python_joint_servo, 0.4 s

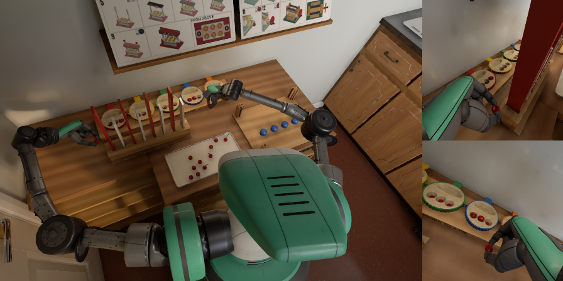R joints 106 29 -89 86 66 -65 60, 648 -22 72, -3 14 -99, 99 11 -1, 5, tips 15 34 124, 16 62 125, 7 45 64, -10 42 57, -22 41 52. L joints 92 78 -72 63 133 -82 -26, 525 464 106, -21 -55 -81, -93 36 0, 5, tips 15 -32 124, 16 -60 126, 7 -45 64, -10 -41 58, -22 -42 53. Torso joints 153. Base. Camera -6 211 923, 47 -20 -86, -24 -97 9
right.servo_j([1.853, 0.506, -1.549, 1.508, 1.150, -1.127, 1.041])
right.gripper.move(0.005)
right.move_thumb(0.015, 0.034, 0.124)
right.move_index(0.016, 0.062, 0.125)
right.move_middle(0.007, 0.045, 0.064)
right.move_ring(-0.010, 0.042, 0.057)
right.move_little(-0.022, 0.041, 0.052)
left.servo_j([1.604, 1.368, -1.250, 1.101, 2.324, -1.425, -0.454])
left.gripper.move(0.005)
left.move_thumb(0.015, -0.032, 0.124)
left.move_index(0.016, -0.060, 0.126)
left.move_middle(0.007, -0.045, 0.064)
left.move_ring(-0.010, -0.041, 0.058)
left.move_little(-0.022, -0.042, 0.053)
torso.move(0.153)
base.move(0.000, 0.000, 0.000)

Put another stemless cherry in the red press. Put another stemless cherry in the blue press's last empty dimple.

right.servo_j([1.848, 0.334, -1.552, 1.201, 1.202, -1.067, 0.906])
right.gripper.move(0.000)
right.move_thumb(0.016, 0.040, 0.122)
right.move_index(0.016, 0.056, 0.124)
right.move_middle(0.007, 0.045, 0.065)
right.move_ring(-0.010, 0.041, 0.058)
left.servo_j([1.667, 1.097, -1.311, 0.870, 2.237, -1.296, -0.379])
left.gripper.move(0.000)
left.move_thumb(0.016, -0.039, 0.122)
left.move_index(0.017, -0.054, 0.124)
left.move_ring(-0.011, -0.042, 0.058)
left.move_little(-0.021, -0.041, 0.053)
torso.move(0.154)
